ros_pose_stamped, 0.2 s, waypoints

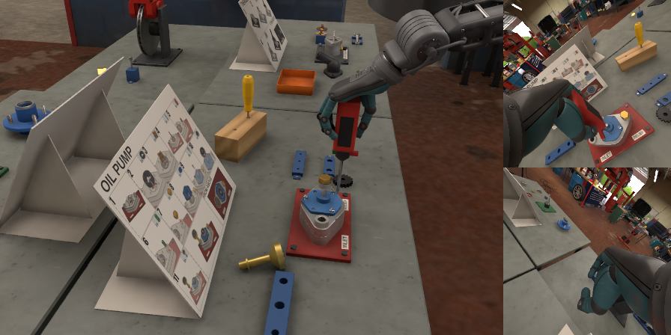R 440 -418 388, 1 -1 -100, 100 2 1, 13, tips 17 27 107, 17 67 108, 6 43 74, -10 41 66. L 365 503 235, 1 0 -100, -91 42 -1, 36, tips 15 -22 124, 20 -73 126, 5 -73 125, -13 -67 121. Base. Camera 713 1297 655, -17 -84 -52, -98 19 1
right_pose: {position: {x: 0.4405, y: -0.4177, z: 0.3880}, orientation: {x: 0.701, y: 0.713, z: 0.000, w: 0.004}}
right_gripper: {position: 0.0125}
right_thumb: {thumb_x: 0.0172, thumb_y: 0.0274, thumb_z: 0.1066}
right_index: {index_x: 0.0173, index_y: 0.0665, index_z: 0.1077}
right_middle: {middle_x: 0.0064, middle_y: 0.0433, middle_z: 0.0743}
right_ring: {ring_x: -0.0099, ring_y: 0.0405, ring_z: 0.0659}
left_pose: {position: {x: 0.3646, y: 0.5031, z: 0.2346}, orientation: {x: -0.538, y: 0.843, z: -0.003, w: 0.001}}
left_gripper: {position: 0.0356}
left_thumb: {thumb_x: 0.0153, thumb_y: -0.0221, thumb_z: 0.1239}
left_index: {index_x: 0.0200, index_y: -0.0729, index_z: 0.1255}
left_middle: {middle_x: 0.0046, middle_y: -0.0727, middle_z: 0.1251}
left_ring: {ring_x: -0.0129, ring_y: -0.0670, ring_z: 0.1215}
base: {forward: 0.0000, left: 0.0000, turn_left: 0.000}

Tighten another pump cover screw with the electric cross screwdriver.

right_pose: {position: {x: 0.4409, y: -0.4174, z: 0.3880}, orientation: {x: 0.701, y: 0.713, z: 0.000, w: 0.004}}
left_pose: {position: {x: 0.3618, y: 0.4766, z: 0.2321}, orientation: {x: -0.535, y: 0.845, z: -0.003, w: 0.001}}
left_gripper: {position: 0.0196}
left_thumb: {thumb_x: 0.0153, thumb_y: -0.0591, thumb_z: 0.1099}
left_index: {index_x: 0.0200, index_y: -0.0497, index_z: 0.1186}
left_middle: {middle_x: 0.0046, middle_y: -0.0593, middle_z: 0.1209}
left_ring: {ring_x: -0.0119, ring_y: -0.0631, ring_z: 0.1205}
